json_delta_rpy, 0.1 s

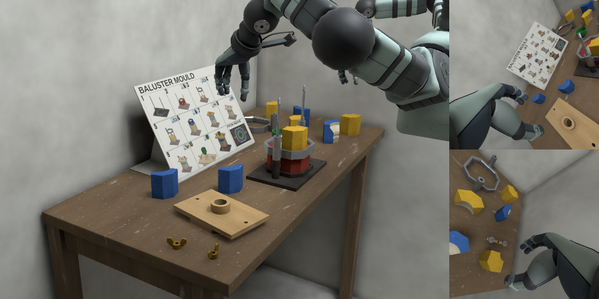R 418 -477 203, -25 -7 -97, 78 -60 -16, 53, tips 13 6 104, 20 72 105, 5 72 105, -8 34 55. L 441 289 323, 1 0 -100, -94 35 -1, 53, tips 13 -7 105, 20 -72 106, 5 -72 105, -8 -34 55. Base. Camera -98 1198 598, 49 -79 -36, -85 -53 0

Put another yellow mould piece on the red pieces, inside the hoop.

{"right": {"position": {"x": -0.7, "y": -9.1, "z": -17.8}, "rotation": {"roll": -0.6, "pitch": 0.8, "yaw": -3.5}, "grip": 0.67}, "left": {"grip": 0.65}}
